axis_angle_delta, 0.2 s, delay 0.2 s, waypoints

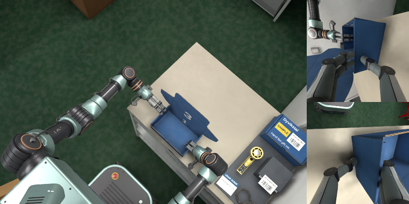R 521 -124 846, 7 49 -87, 3 87 49, 6, tips 0 -10 145, 12 13 145, -12 14 145. L 549 101 896, 1 -93 -38, 3 38 -93, 12, tips 0 15 145, 12 -14 146, -12 -14 147. Base. Camera 267 -115 2234, 21 19 -96, 69 -73 0

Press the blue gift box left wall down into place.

right position: 0.1 0.0 -0.1; rotation: 0.99 0.07 0.07 0.7; gripper: 3.3; thumb: 0.0 -1.8 -0.1; index: 0.0 1.6 0.0; middle: 0.0 1.5 0.0
left position: 0.0 0.2 -1.3; rotation: 0.84 0.53 0.07 1.2; gripper: 0.1; thumb: 0.0 0.0 0.0; index: 0.0 2.8 -1.3; middle: 0.0 1.2 -0.3
base: 0.0 -0.1 0.0
